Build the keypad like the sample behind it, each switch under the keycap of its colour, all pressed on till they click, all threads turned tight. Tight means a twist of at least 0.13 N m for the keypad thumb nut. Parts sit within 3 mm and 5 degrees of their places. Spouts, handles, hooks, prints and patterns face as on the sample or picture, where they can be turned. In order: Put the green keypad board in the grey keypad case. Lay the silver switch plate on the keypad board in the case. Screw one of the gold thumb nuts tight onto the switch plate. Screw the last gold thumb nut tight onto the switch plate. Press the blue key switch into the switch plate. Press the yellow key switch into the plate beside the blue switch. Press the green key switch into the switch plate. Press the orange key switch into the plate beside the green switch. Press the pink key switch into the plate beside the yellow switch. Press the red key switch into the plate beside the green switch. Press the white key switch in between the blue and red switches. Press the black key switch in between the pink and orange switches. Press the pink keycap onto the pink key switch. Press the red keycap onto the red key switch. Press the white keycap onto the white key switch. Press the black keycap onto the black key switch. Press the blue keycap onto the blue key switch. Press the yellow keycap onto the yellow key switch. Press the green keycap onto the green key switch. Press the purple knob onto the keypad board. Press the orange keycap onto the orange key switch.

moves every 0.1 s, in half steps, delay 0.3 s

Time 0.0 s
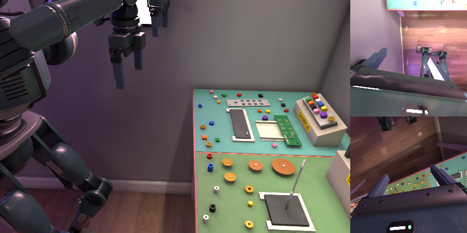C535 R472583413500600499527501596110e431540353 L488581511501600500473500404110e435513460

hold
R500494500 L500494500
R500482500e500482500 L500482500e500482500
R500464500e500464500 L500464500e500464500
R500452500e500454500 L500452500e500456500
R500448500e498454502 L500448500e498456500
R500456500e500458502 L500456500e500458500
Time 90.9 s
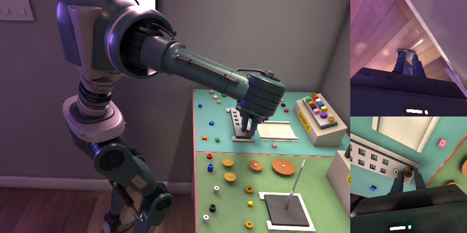C535 R571655444500600499566500425027e550574377 L398764523499600498584502554021e422638517

R500500500500388500500e504490504
R500500500500388500500
R500500500500390500500
R500500500500392500500
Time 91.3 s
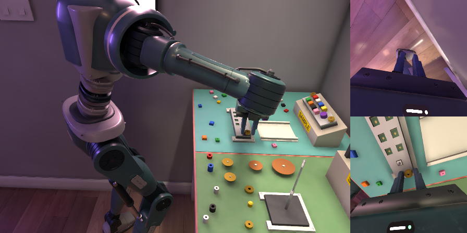C535 R571655444500600499600500499027e550573377 L398764523499600498584502554021e422638517

R500500500500390500500
R500500500500390500500
R500500500500388502500e504488504
R500498500500388502500
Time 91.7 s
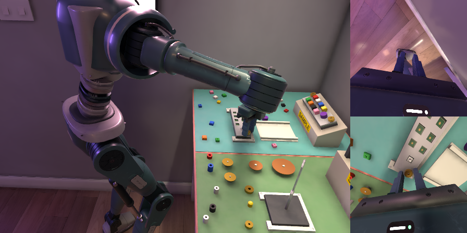C535 R571655444500600499569501573027e551572378 L398764523499600498584502554021e422638517

R500498500500390500500
R498500500500388500500
R500500500500390500500
R500500500500390500500
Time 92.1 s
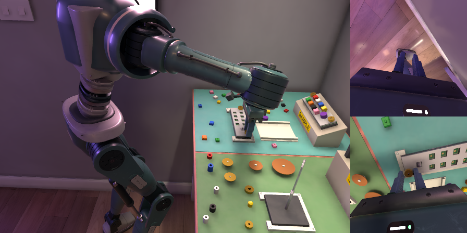C535 R571655444499600499492501600027e551570379 L398764523499600498584502554021e422638517

R500500500500396500500
R500500500500434500500
hold
R500500500500496500500
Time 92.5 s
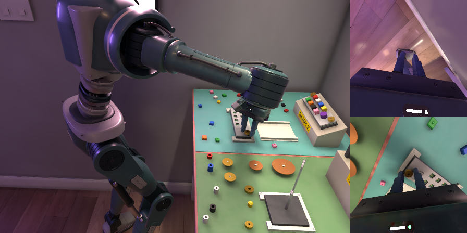C535 R571655444500600499421501562027e551570379 L398764523499600498584502554021e422638517

R500500500500500500483
hold
hold
hold
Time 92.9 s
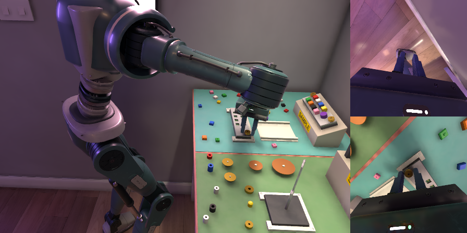C535 R571655444500600499411501545026e551570379 L398764523499600498584502554021e422638517

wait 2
R500500500500546500500e502496504
R500500500500592500500
R500500500500608500500
R500500500500610500500
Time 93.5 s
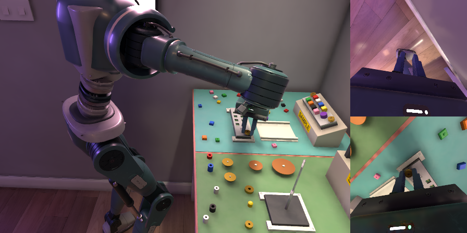C535 R571655444500600499413501550020e551570379 L398764523499600498584502554021e422638517

R500500500500612500500
R500500500500610500500
R500500500500610500500e500500500
R500500500500610500500
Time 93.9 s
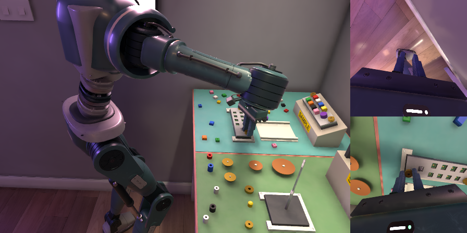C535 R571655444500600499476501597020e551571378 L398764523499600498584502554021e422638517

R500500500500612500500
R500500500500612500500
R500500500500612500500
R500500500500610500500e500500500
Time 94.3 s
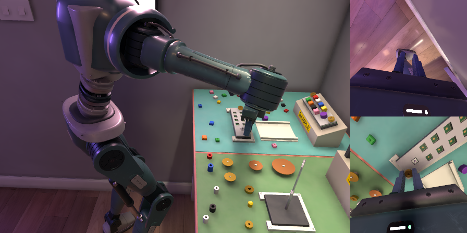C535 R571655444500600499555501583020e551571378 L398764523499600498584502554021e422638517

R500500500500610500500
R500500500500610500500
R500500500500612500500
R500500500500610500500
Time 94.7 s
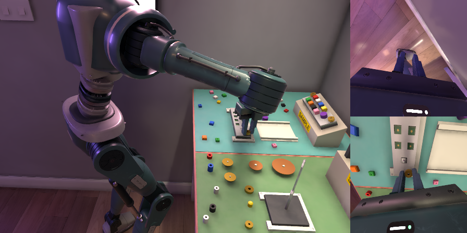C535 R571655444500600499599500515020e550572378 L398764523499600498584502554021e422638517

R500500500500610502500
R500500500500610502500e500500500
R500500500500612500500
R500500500500612500500
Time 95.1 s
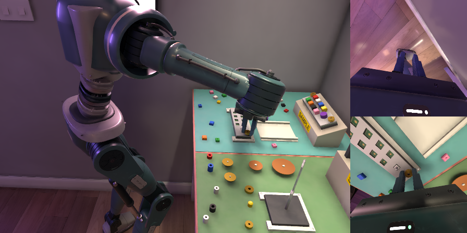C535 R571655444500600499578499437020e550574377 L398764523499600498584502554021e422638517

R500500500500610500500
R500500500500610500500
R500500500500612500500e500502500
R500500500500610500500
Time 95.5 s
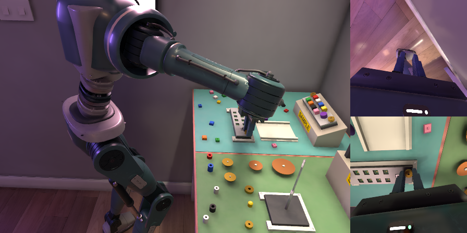C535 R571655444500600499506499400020e550575377 L398764523499600498584502554021e422638517

R500500500500610500500
R500500500500612500500
R500500500500612500500
R500500500500602500510e500500500
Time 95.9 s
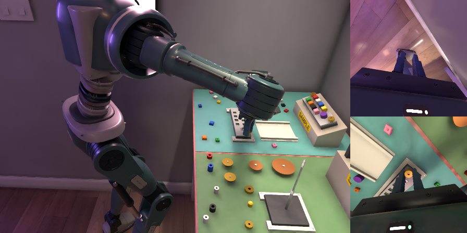C535 R571655444500600499430500428020e549575377 L398764523499600498584502554021e422638517

R500500500500564500506
R500500500500524500500
hold
R500500500500492500500
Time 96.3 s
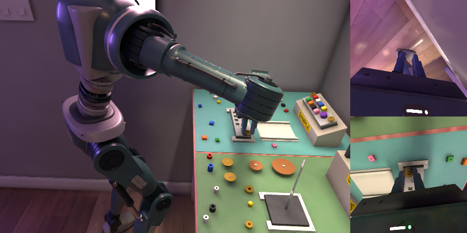C535 R571655444500600499400500497027e549577377 L398764523499600498584502554021e422638517

R500500500500454500500
R500500500500412500500
R500500500500392500500
R500500500500390500500
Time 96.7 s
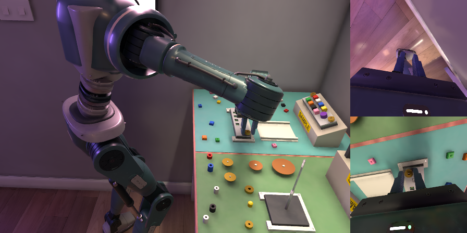C535 R571655444500600499400500495026e549577377 L398764523499600498584502554021e422638517

R500500500500390500500e504490504
R500500500500390500500
R500500500500390500500
R500500500500390500500
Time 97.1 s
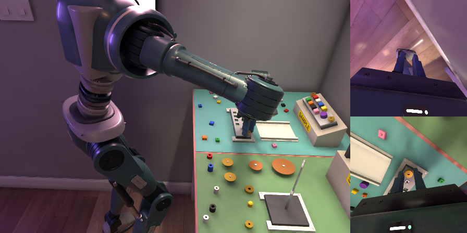C535 R571655444500600499434499425026e549576377 L398764523499600498584502554021e422638517

R500500500500390500500
R500500500500390500500
R500500500500388500500e504490504
R500500500500388500500
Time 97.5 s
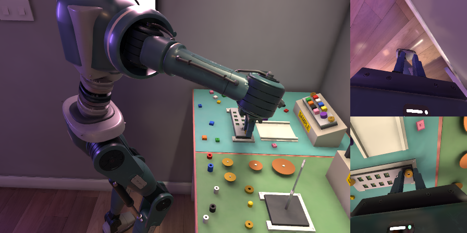C535 R571655444500600499510499400026e550575377 L398764523499600498584502554021e422638517

R500500500500390500500
R500500500500390502500
R500500500500390502500
R500500500500390500500
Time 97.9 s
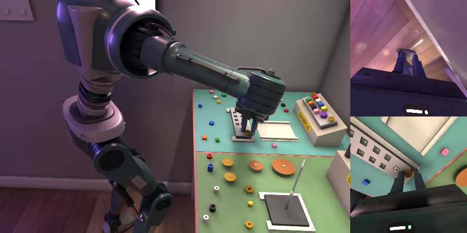C535 R571655444500600499581499441026e550573377 L398764523499600498584502554021e422638517

R500500500500390500500
R500500500500390500500e502490500
R500500500502392500500
R500498500502390500500
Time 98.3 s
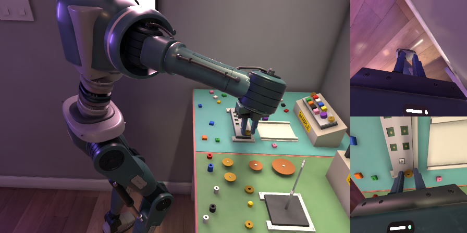C535 R571655444500600499598500520026e550573378 L398764523499600498584502554021e422638517

R500500500500388500500
R500500500500390500500
R500500500500390500500e504488504
R500500500500390500500
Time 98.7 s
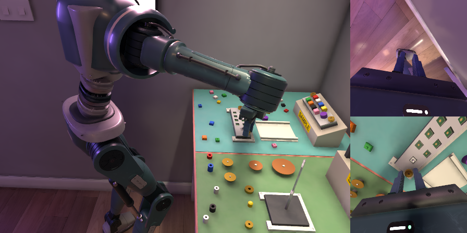C535 R571655444500600499552501586026e551572378 L398764523499600498584502554021e422638517

R500500500500388500500
R500500500500388500500
R500500500500390500500
R500500500500396500500
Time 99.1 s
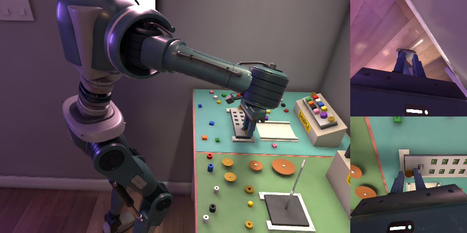C535 R571655444500600499472501596026e551570378 L398764523499600498584502554021e422638517

R500500500500436500500
R500500500500478500500
hold
R500500500500500500484
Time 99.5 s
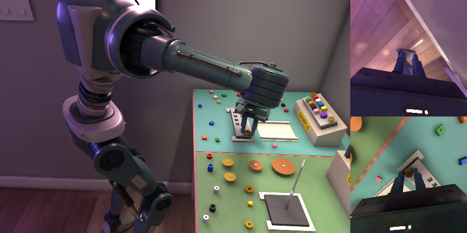C535 R571655444500600499413500549026e551570379 L398764523499600498584502554021e422638517

hold
hold
hold
hold
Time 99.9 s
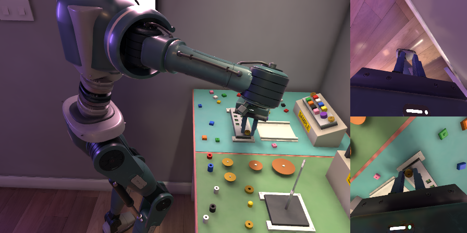C535 R571655444500600499411500546021e551570379 L398764523499600498584502554021e422638517

hold
R500500500500546500500
R500500500500592500500
R500500500498608500500e502496502
R500500500498610500500
R500500500500612500500
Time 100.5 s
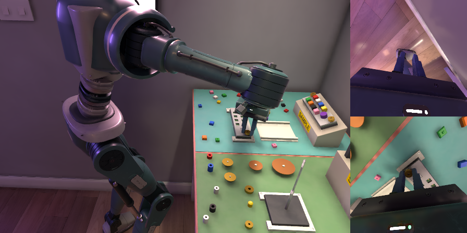C535 R571655444500600499418500557020e551570378 L398764523499600498584502554021e422638517

R500500500500612500500
R500500500500610500500
R500500500498610500500
R500500500498610500500
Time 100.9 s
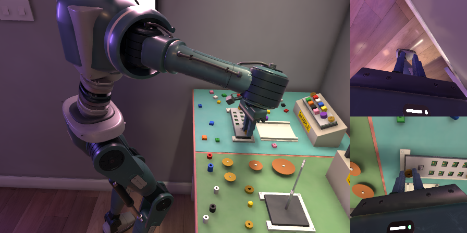C535 R571655444499600499487501599020e551570378 L398764523499600498584502554021e422638517

R500500500498612500500e500500500
R500500500500610500500
R500500500500610500500
R500500498500610500500
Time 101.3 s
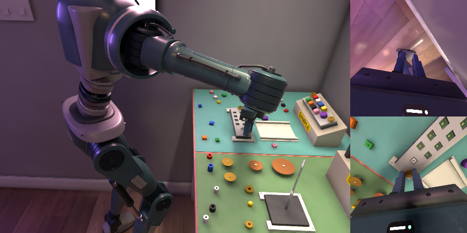C535 R571655444500600499564501577020e551572378 L398764523499600498584502554021e422638517

R500500498500610500500
R500500498498612500500e500500500
R500500500498612500500
R500500500500610500500
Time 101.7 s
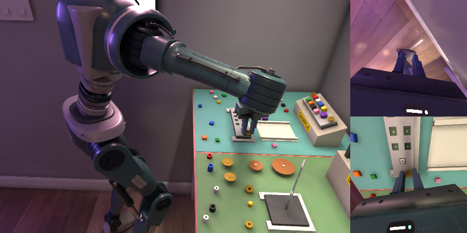C535 R571655444500600500600500505020e550573377 L398764523499600498584502554021e422638517

R500500500500610500500
R500500498500610500500
R500500500500612500500
R500500500500612500500e500500500
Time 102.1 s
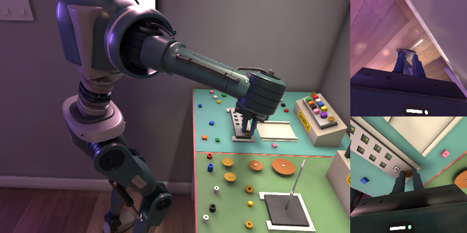C535 R571655444500600499570499429020e550574377 L398764523499600498584502554021e421638517

R500500500500610500500
R500500500500610500500
R500500500500612500500
R500500500500610500500
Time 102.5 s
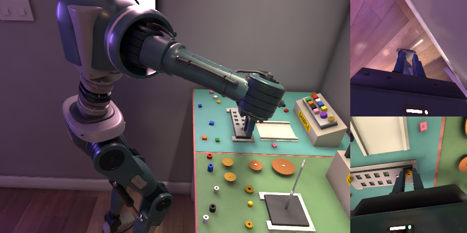C535 R571655444500600499495499400020e550575377 L398764523499600498584502554021e421638517

R500500500500610500500e500500500
R500500500500610500500
R500500500500604500510
R500500500500566500506
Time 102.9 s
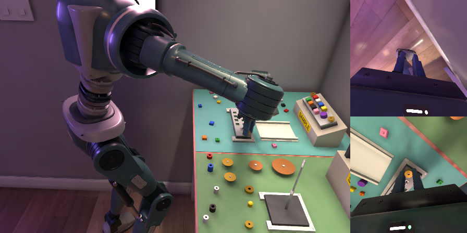C535 R571655444500600499423500436020e549576377 L398764523499600498584502554021e421638517

hold
hold
R500500500500492500500
R500500500500454500500
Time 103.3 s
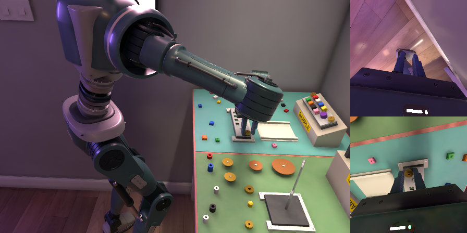C535 R571655444500600499400500500026e549577377 L398764523499600498584502554021e421638517

R500500500500412500500
R500500500500394500500
R500500500500390500500e504490502
R500500500500390500500
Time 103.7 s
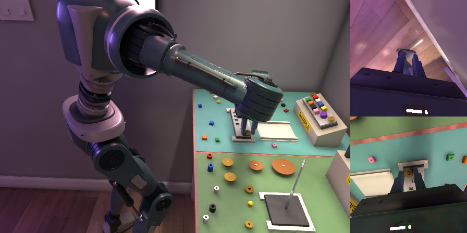C535 R571655444500600499401500487026e549577377 L398764523499600498584502554021e421638517

R500498500500390500500
R500500500500390500500
R500500500500390500500
R500500500500390500500
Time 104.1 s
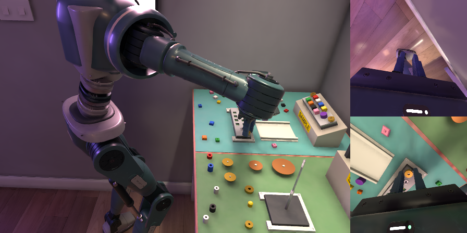C535 R571655444500600499441500419026e549575377 L398764523499600498584502554021e422638517

R500500500500388500500e504490504
R500500500500388500500
R500498500500390500500
R500500500500390500500
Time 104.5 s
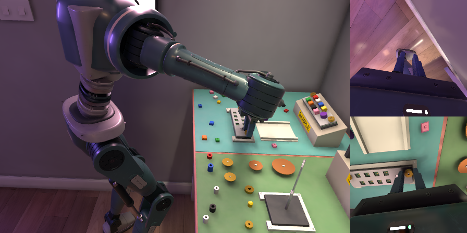C535 R571655444500600499520499402026e550575377 L398764523499600498584502554021e422638517

R500500500500392500500
R500500500500390500500
R500500500500390502500e504490504
R500500500500390502500
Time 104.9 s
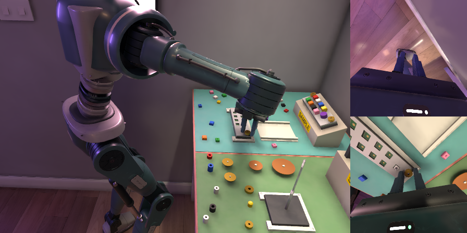C535 R571655444500600499586499450026e550573377 L398764523499600498584502554021e422638517

R500500500500388500500
R498500500500390500500
R500498500502390500500
R500500500502390500500
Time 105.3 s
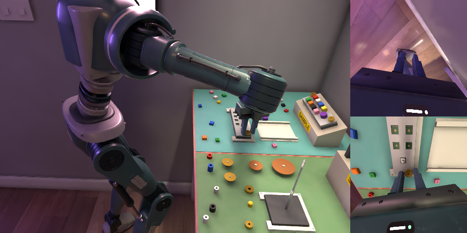C535 R571655444500600499595501530026e551572378 L398764523499600498584502554021e422638517

R500500500500390500500e504490506
R502500500500390500500
R502500500500388500500
R498500500500388500500
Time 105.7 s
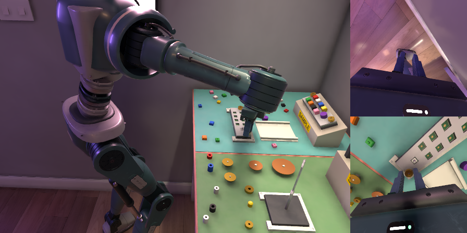C535 R571655444500600499542501591026e551572378 L398764523499600498584502554021e422638517

R498500500500390500500
R500500500500390500500
R500500500500398500500
R500500500500436500500
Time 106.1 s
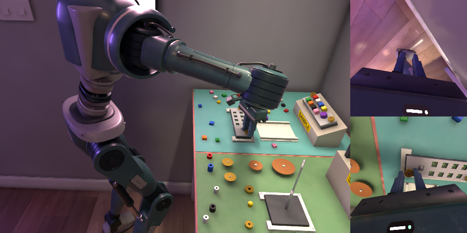C535 R571655444500600499462501592026e551570378 L398764523499600498584502554021e422638517

R500500500500476500500
hold
R500500500500500500484
hold
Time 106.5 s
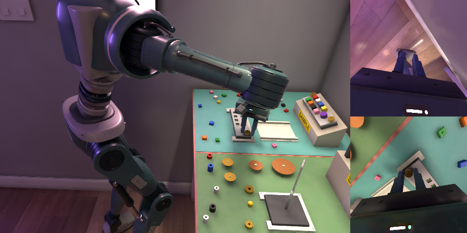C535 R571655444500600499412500547026e551570378 L398764523499600498584502554021e422638517

hold
hold
hold
hold
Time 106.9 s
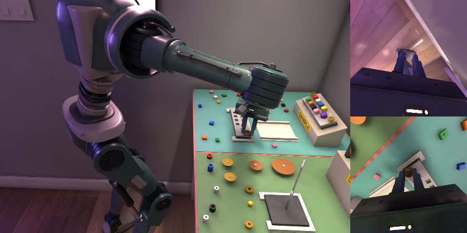C535 R571655444500600499411500545021e551570378 L398764523499600498584502554021e422638517

R500500500498546500500e502494502
R500500500498594500500
R500500500500610500500
R500500500500610500500
R500500500500610500500
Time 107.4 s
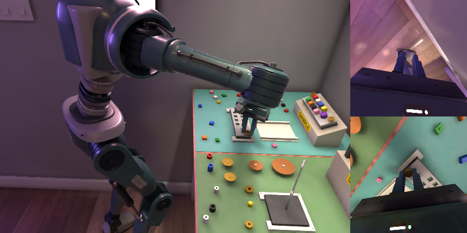C535 R571655444500600499424501565020e551570379 L398764523499600498584502554021e422638517

R500500500500612500500
R500500500500610500500e500500500
R500500500498610500500
R500500500498612500500
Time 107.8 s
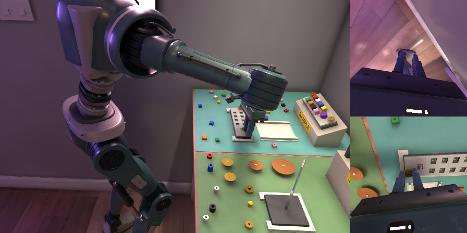C535 R571655444499600499497501600020e551571378 L398764523499600498584502554021e421638517

R500500500498610500500
R500500498498610500500
R500500498500612500500e500500500
R500500498498612500500
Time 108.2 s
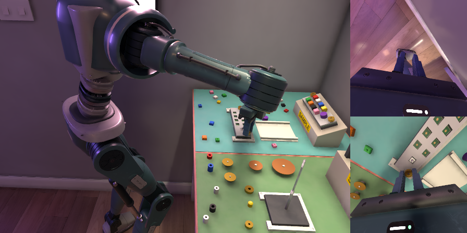C535 R571655444499600499572501570020e551572378 L398764523499600498584502554021e422638517

R500500498498610500500
R500500498500610500500
R500500498500610500500
R500500498500610500500
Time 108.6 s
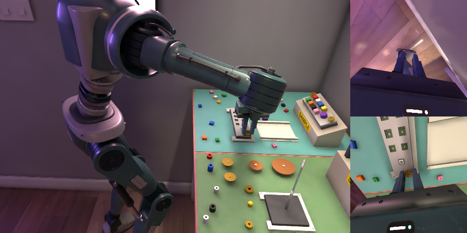C535 R571655444500600499600500494020e551572378 L398764523499600498584502554021e422638517

R500500498498610500500e500500500
R500500498498612500500
R500500500500612500500
R500500500500610500500
